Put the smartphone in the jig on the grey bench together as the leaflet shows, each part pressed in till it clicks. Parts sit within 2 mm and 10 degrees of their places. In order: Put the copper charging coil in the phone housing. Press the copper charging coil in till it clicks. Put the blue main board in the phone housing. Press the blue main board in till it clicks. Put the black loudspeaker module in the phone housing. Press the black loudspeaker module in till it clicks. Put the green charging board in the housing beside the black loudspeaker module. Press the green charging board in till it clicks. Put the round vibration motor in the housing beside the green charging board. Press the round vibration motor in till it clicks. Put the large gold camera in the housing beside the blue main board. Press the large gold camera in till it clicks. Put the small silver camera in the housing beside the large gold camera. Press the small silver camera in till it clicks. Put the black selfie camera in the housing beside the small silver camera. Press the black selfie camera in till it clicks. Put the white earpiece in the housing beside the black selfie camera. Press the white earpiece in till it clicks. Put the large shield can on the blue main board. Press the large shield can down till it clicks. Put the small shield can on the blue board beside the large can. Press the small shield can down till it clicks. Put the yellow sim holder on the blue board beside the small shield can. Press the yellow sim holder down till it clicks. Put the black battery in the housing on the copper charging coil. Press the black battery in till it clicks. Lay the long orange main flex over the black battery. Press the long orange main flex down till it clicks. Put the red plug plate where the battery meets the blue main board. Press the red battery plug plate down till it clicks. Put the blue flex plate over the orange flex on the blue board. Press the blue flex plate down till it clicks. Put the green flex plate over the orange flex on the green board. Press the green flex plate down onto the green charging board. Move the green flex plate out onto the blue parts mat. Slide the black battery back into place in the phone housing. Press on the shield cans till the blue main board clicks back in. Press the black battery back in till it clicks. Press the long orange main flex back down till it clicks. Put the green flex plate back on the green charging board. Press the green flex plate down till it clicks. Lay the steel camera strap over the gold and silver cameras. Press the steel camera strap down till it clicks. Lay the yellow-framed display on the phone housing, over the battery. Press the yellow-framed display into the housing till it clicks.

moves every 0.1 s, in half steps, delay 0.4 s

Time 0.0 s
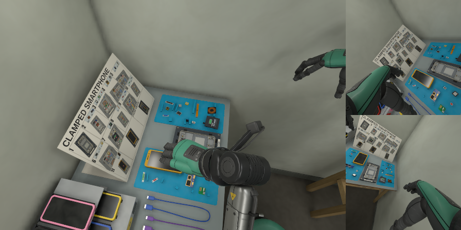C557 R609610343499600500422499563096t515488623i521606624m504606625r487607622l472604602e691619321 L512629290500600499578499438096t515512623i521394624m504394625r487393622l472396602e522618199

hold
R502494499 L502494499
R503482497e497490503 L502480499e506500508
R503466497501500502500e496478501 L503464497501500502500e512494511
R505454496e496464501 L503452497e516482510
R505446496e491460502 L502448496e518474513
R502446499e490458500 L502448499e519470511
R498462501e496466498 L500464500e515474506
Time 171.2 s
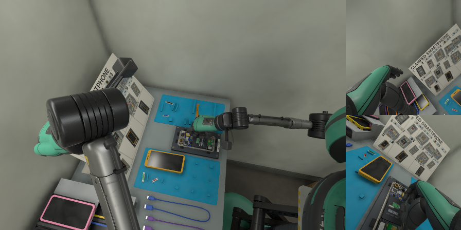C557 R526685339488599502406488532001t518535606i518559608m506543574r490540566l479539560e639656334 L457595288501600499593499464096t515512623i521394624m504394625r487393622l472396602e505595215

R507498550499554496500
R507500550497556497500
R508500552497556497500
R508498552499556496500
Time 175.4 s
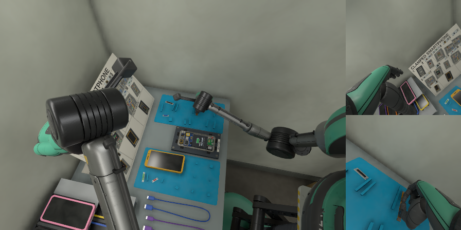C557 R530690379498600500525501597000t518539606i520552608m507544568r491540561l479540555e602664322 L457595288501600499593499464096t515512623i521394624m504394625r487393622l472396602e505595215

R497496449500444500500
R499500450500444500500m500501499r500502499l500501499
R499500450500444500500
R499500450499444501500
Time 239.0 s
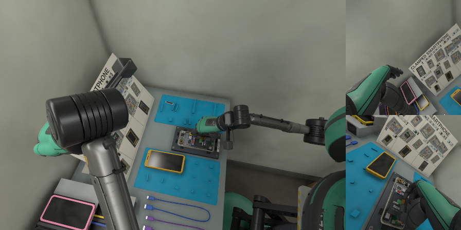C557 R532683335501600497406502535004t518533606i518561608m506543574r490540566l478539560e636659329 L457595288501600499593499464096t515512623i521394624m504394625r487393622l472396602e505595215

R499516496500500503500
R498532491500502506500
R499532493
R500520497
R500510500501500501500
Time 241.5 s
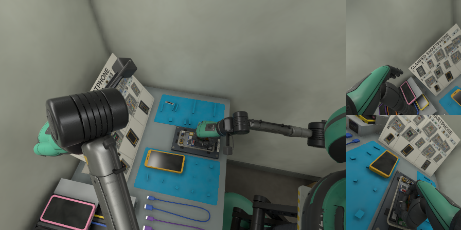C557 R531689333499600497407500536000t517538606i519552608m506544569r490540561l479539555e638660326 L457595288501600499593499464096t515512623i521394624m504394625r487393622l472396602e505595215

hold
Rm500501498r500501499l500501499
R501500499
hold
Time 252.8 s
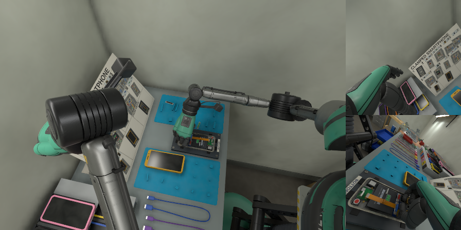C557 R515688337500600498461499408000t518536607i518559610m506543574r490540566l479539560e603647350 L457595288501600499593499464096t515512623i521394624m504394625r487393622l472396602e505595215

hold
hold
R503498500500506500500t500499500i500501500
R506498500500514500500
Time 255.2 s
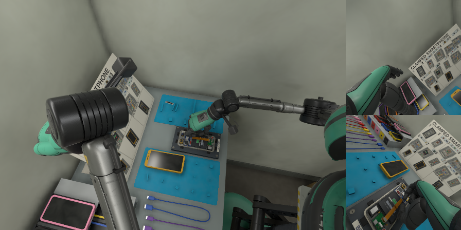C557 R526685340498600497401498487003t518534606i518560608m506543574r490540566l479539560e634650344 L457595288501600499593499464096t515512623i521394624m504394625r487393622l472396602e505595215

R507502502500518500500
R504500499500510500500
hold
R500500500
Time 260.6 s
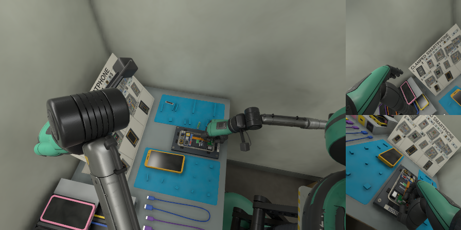C557 R542691336497600499403497522006t517531606i518561606m507543574r490540566l479539560e652651330 L458594288501600499593499464096t515512623i521394624m504394625r487393622l472396602e505595215

R500476500i498504504
R495470507t500501500i500500501
R476476527i501497498
R454484548i501496497
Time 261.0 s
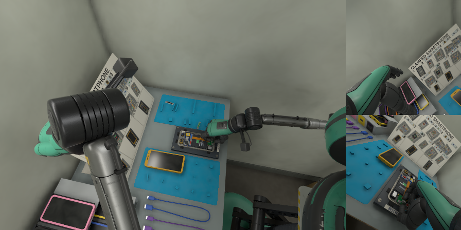C557 R543691336497600498403498522007t517531607i518562608m507543574r490540566l479539560e652651330 L458595288501600499593499464096t515512623i521394624m504394625r487393622l472396602e505595215

R455492548t500501500
R468494533
R486496515
R497498503
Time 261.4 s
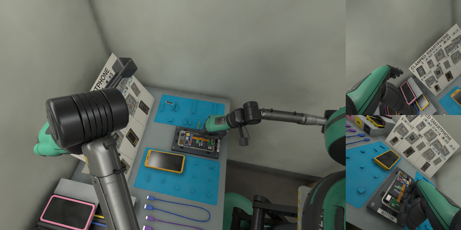C557 R539686340498600498403498522006t517532607i518563609m507543574r490540566l479539560e649651333 L458594288501600499593499464096t515512623i521394624m504394625r487393622l472396602e505595215

hold
hold
hold
hold
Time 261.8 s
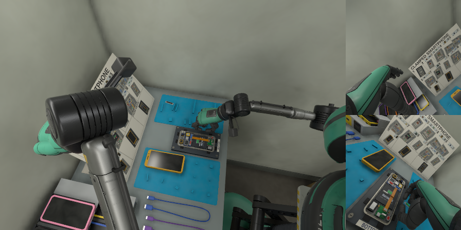C557 R533685346498600498402499522005t517533607i518561608m507543574r490540566l479539560e642651338 L457595288501600499593499464096t515512623i521394624m504394625r487393622l472396602e505595215

R491504535500518500500
R485512567500536500500
R485518564500534500500
R489520542500522500500
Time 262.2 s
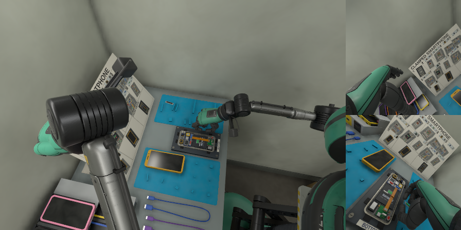C557 R533685346498600498403499522005t517533607i518561608m507543574r490540566l479539560e642651338 L457595288501600499593499464096t515512623i521394624m504394625r487393622l472396602e505595215

R494514521501512501500
hold
R500500500
hold
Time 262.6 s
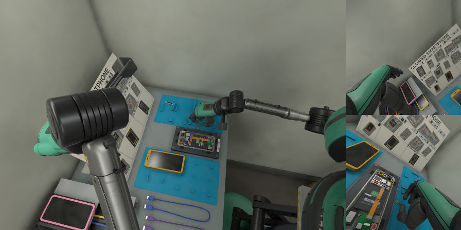C557 R531688356498600498409499541005t517533607i518561608m507543574r490540566l479539560e638654337 L457595288501600499593499464096t515512623i521394624m504394625r487393622l472396602e505595215

hold
R497516497
R495530491
R496528493
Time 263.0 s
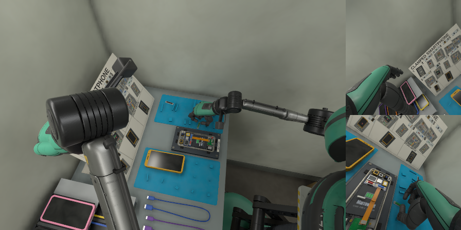C557 R530689358497600498410498544005t517533607i518561608m507543574r490540566l479539560e637655337 L457595288501600499593499464096t515512623i521394624m504394625r487393622l472396602e505595215

R497518497
R501510499
hold
R500500500
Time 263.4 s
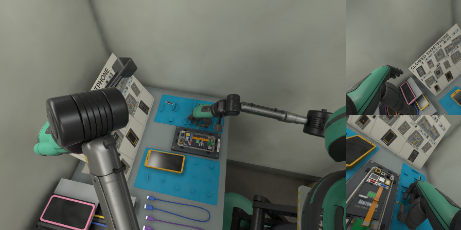C557 R529693357498600498410498544005t517533607i518561608m507543574r490540566l479539560e636655336 L457595288501600499593499464096t515512623i521394624m504394625r487393622l472396602e505595215

Rt500501500i500497500
Rt500503500i500495500
Rt500503500
Rt500503500i501495500
Rt500503500i501495500
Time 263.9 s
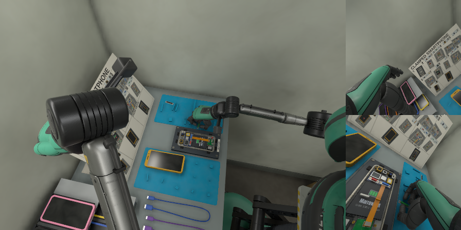C557 R529695357497600498410498544005t517533607i518561608m507543574r490540566l479539560e637656335 L457595288501600499593499464096t515512623i521394624m504394625r487393622l472396602e505595215

Ri501495500
Rt500503500i500496500
Rt500498499i500499499
Rt500501498i500498498m500500499r500500499l500500499
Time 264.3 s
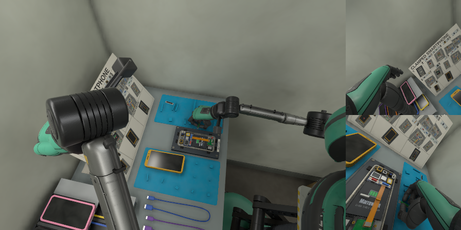C557 R529695357497600498410498544000t517536607i519556608m507543574r490540566l479539560e636656335 L457595288501600499593499464096t515512623i521394624m504394625r487393622l472396602e505595215

Rt501502497i501496497m500500497r500500497l501500497
R500498500t501504498i501496498
R500492500m500500497r500500497l501500497
R501482499m500500497r500500497l500500497
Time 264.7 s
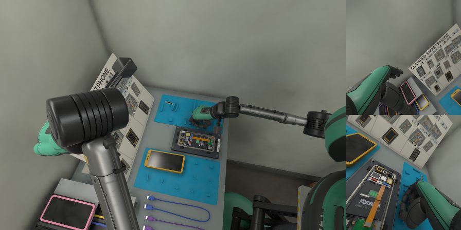C557 R529695357497600498410498544000t517537607i519553608m507543574r490540566l479539560e636656335 L457595288501600499593499464096t515512623i521394624m504394625r487393622l472396602e505595215

R507460483500496500500m500500497r500500497
R515442463500492500500m500500497r500500497l500501498
R525454438500488500500
R532480421499484499500m500500497r500501498l500501498
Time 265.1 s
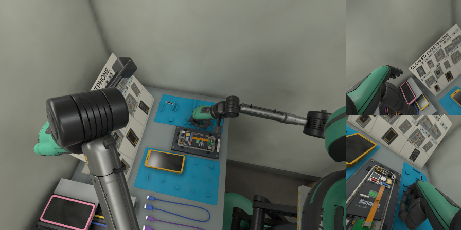C557 R529694357497600498410498544000t518536606i520552608m507543571r490540563l479539556e636656335 L457595288501600499593499464096t515512623i521394624m504394625r487393622l472396602e505595215

R533502420499484499500
R527510431500486500500
R517512453500490500500m500501498r499501499l500501499
R510510475499494499500
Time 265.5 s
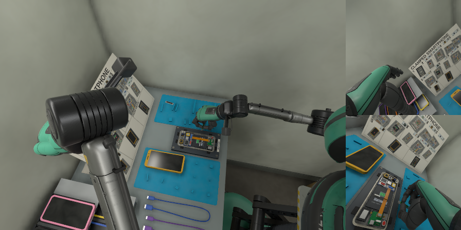C557 R533685348497600499408498538000t518537606i520552608m507543567r490540559l479540554e640654335 L457595288501600499593499464096t515512623i521394624m504394625r487393622l472396602e505595215

R505506490
hold
hold
R500500500
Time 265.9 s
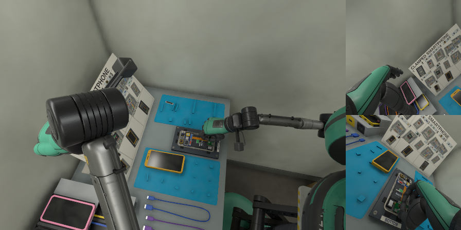C557 R538687335498600499404498530000t518537606i520552608m507544565r490541558l478541552e646653332 L457595288501600499593499464096t515512623i521394624m504394625r487393622l472396602e505595215

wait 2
R499506501500498500500
R497512500500496500500
R499512499
R501508499t500503499i500497499r500501500
Rt500501500i500499500r500501500
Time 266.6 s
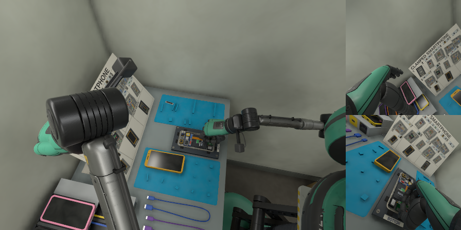C557 R539687334498600498404499529000t518537606i520552608m507544564r490542558l478541552e647653331 L457595288501600499593499464096t515512623i521394624m504394625r487393622l472396602e505595215

Rt500499500i500501500r500499500
Rt500498500r500499500
R500502500t500497500i500502500
Rt500497500i500503500
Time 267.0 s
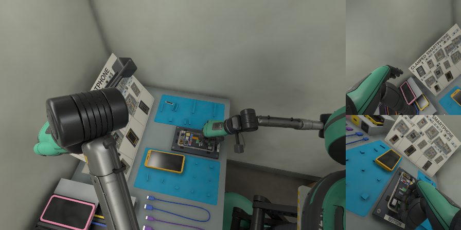C557 R538689334498600498404499527000t518537606i520552608m507544564r490542558l478541552e647653331 L457595288501600499593499464096t515512623i521394624m504394625r487393622l472396602e505595215

Rt500499500i499505500m500499504r500500502l500499503
Rt500501500m500499507r500498503
R500498500i499503500m500499507r500499506
R500492500m500500506l501498503
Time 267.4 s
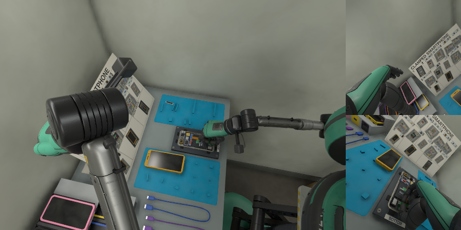C557 R538690334498600498404499527000t517535606i519553608m507544564r490541558l478541552e647653331 L457595288501600499593499464096t515512623i521394624m504394625r487393622l472396602e505595215

R501486501m500500502l501498503
R504484507m499500502r500500502l501499503
R503486513r500500502
R504490510
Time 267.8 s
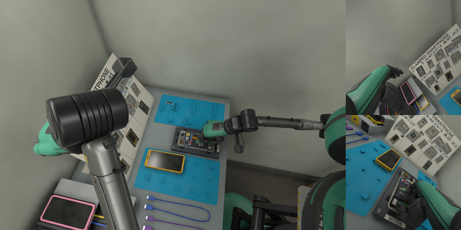C557 R538690334498600498404499527001t517535606i519558608m507543570r490540561l478540555e647653331 L457595288501600499593499464096t515512623i521394624m504394625r487393622l472396602e505595215

R501496504m500501501l500500501
hold
hold
R499508493500494500500t500498501i499502500l500501501
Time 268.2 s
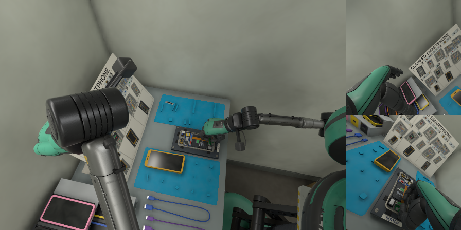C557 R539687336498600498404499527001t517535606i518559608m506543573r490540565l479538558e647652332 L457595288501600499593499464096t515512623i521394624m504394625r487393622l472396602e505595215

R498514486500490500500
R499516487500492500500t500498500i500502500
R500512494
R500506500
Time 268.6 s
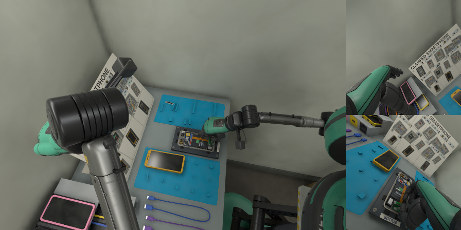C557 R539686336498600498404499527001t517535606i518559608m506544574r490540566l479538559e647652333 L457595288501600499593499464096t515512623i521394624m504394625r487393622l472396602e505595215

hold
hold
Rt500502500i500497500
Rt500505500i500495500
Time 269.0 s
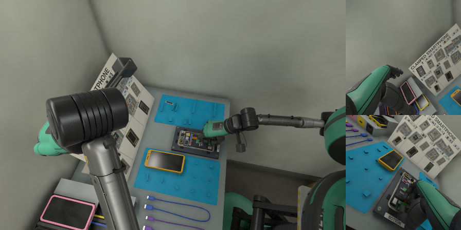C557 R539690334498600498403499523005t517533606i518561608m506544574r490540566l478539560e648652333 L457595288501600499593499464096t515512623i521394624m504394625r487393622l472396602e505595215

Ri500495500
Ri501495500
Ri501495499
Rt500501500i501495499
Rt500502500
Rt500499499i500499499
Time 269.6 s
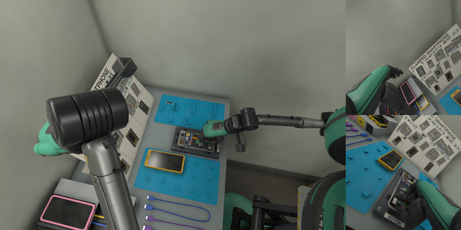C557 R538690334498600498403499523000t517537606i518557608m506544574r490540566l478539560e648652333 L457595288501600499593499464096t515512623i521394624m504394625r487393622l472396602e505595215

Rt500501498i500498498m500500497r500500497l500500498
R500500500500506500500l501500497
R499500501500510500500t501502499i501496499m500500497r500500497
R500500500500508500500m500500497r500500497l501501498
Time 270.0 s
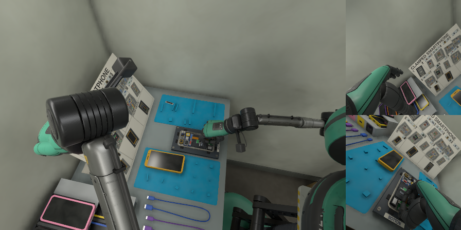C557 R538690334498600498403499523000t517538606i519553608m506544574r490540566l478539560e648652333 L457595288501600499593499464096t515512623i521394624m504394625r487393622l472396602e505595215

Ri500498499l500500498
Rt500501499i500500499m500500501r500500501l500500501
Rt499500500i500501500
R500500500t500499500i500502500
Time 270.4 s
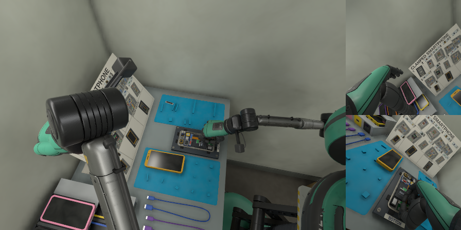C557 R538690334498600498403499526000t517537605i519553607m506544571r490540563l479539557e647653332 L457595288501600499593499464096t515512623i521394624m504394625r487393622l472396602e505595215

Rt499497500i499503500
Rt500496500i499504500
Ri499506500m500500502r500500501l500500501
Rt500499501r500500502
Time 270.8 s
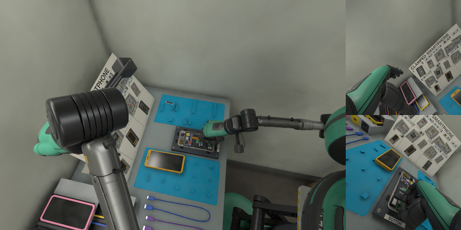C557 R538690334498600498404499527000t517537605i519553607m506544571r490540563l479540557e647653331 L457595288501600499593499464096t515512623i521394624m504394625r487393622l472396602e505595215

R500498500l500500501
R500492500m500500501l500500501
R500484500r500500501
R501482507t501499500
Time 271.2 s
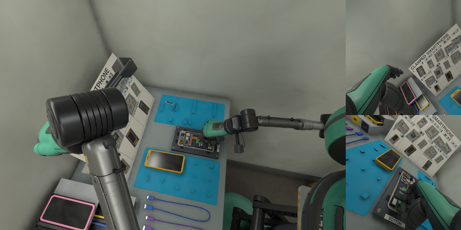C557 R538690334498600498404499527002t517534605i519557607m506544572r490540564l479540558e647653331 L457595288501600499593499464096t515512623i521394624m504394625r487393622l472396602e505595215

R503484516
R503490513
hold
R500498500m500500501
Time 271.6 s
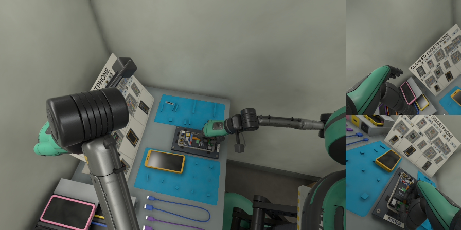C557 R538688334498600498404499527003t517534606i518560608m506544574r490540565l478540559e647653332 L457595288501600499593499464096t515512623i521394624m504394625r487393622l472396602e505595215

hold
hold
hold
R490506501504500510500t500501500i500499500
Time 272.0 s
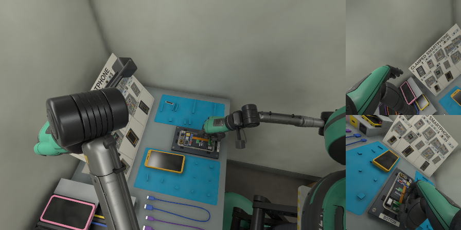C557 R539686336498600498404499527004t518533606i518560608m506544574r490540566l478540559e647652333 L457595288501600499593499464096t515512623i521394624m504394625r487393622l472396602e505595215

R483514502507500520500t500503499i500497499m500500497r500501498l501500498
R487518501505500517500t500501500i500499500m500500499r500501500l501500500
R494518500t500503499i500498499m500500498r500500499l500500499
R499520499t500499501i500501501m500500502r500500501l500500501
R500522500t500499501
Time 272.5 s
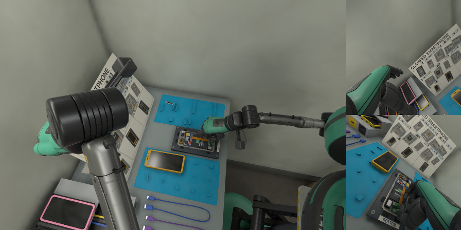C557 R537687337493600500404494527004t518534606i518560608m506544574r490540566l478540559e648652332 L457595288501600499593499464096t515512623i521394624m504394625r487393622l472396602e505595215

R500528500t500498503r500500501
R499532501
Rt501497506
R498526504
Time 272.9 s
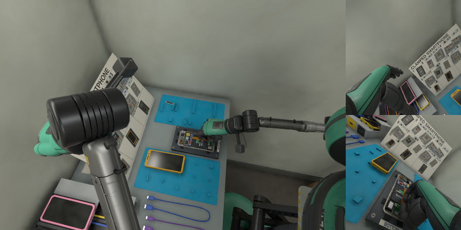C557 R536689337487599501405487527000t517536604i518559608m506544573r490540565l479540559e650653329 L458594288501600499593499464096t515512623i521394624m504394625r487393622l472396602e505595215

R498506504
R498484504t502495508
R498468507t502493507
R501460510t501495504
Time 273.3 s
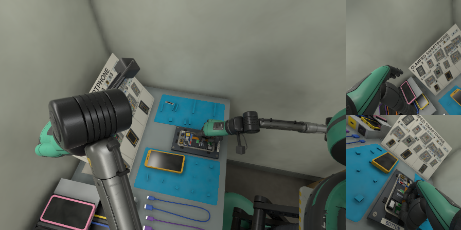C557 R536690336487599502405487527000t516537601i518560608m506544574r490540566l479540559e650653328 L458594288500600500593500464096t515512623i521394624m504394625r487393622l472396602e505595215

R504472507t500500499
Rt499502497
R500498500t499503497
hold
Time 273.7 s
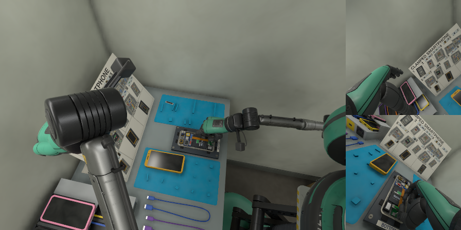C557 R536686338488599501405488527005t519532609i518560608m506544574r490540566l479540559e649653330 L457595288501600499593499464096t515512623i521394624m504394625r487393622l472396602e505595215

hold
hold
R494500511497510500500t500499500i500501500
R484502525497524500500
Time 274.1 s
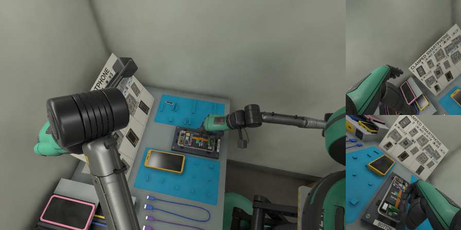C557 R536683338488599501405488527003t518534607i518560608m506544574r490540566l479540559e649652331 L458595288501600499593499464096t515512623i521394624m504394625r487393622l472396602e505595215

R472504541494538500500
R463506554492550499500
R458504558493556501500
R458502558493558501500
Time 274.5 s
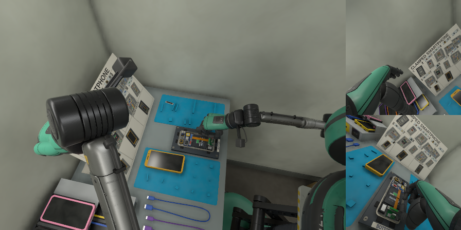C557 R535683340488599500406489532003t518534607i518560608m506544574r490540566l479540559e648653331 L458595288501600499593499464096t515512623i521394624m504394625r487393622l472396602e505595215

R458500558493558504500
R458500558493558504500
R458500558494556505500
R458500558494556505500
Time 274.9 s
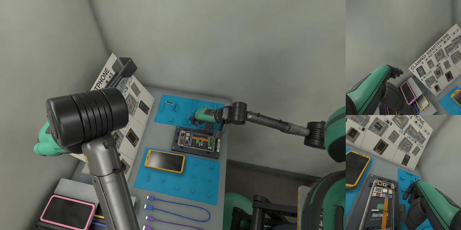C557 R527685351488599499424491564004t518533607i518561608m506544575r490540566l479540559e636661326 L457595288501600499593499464096t515512623i521394624m504394625r487393622l472396602e505595215

R459500560495558507500
R458500558497558505500
R458500558497556505500
R457498557498556507500e421472522
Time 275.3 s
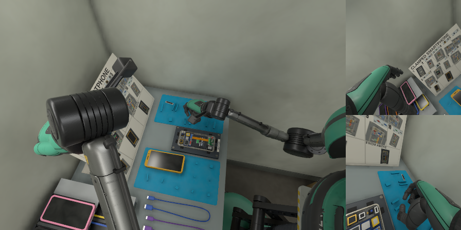C557 R518685363484599498456495590004t518533607i518561608m506544575r490540566l479540559e618666322 L457595288501600499593499464096t515512623i521394624m504394625r487393622l472396602e505595215

R458498558499558508500e423464528
R461502559499556508500e423456528
R463512552499550508500e432456526
R469520543501544507500e439458519
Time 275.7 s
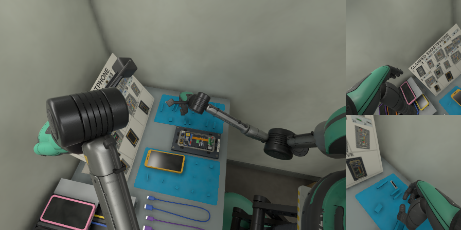C557 R508685375480598501496498600004t518533607i518561608m506544575r490540566l479540559e599664320 L457595288501600499593499464096t515512623i521394624m504394625r487393622l472396602e505595215

R480522529500530506500e457468511
R488514513500516503500e478480509
R497506505
hold
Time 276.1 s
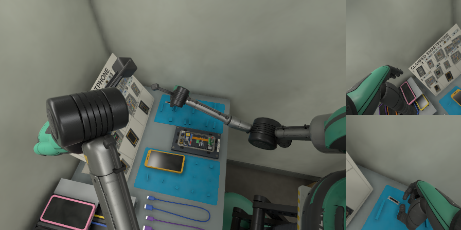C557 R500686387477597509534500594004t518533607i518561608m506544575r490540566l479540559e583655326 L457595288501600499593499464096t515512623i521394624m504394625r487393622l472396602e505595215

hold
hold
hold
R497516503
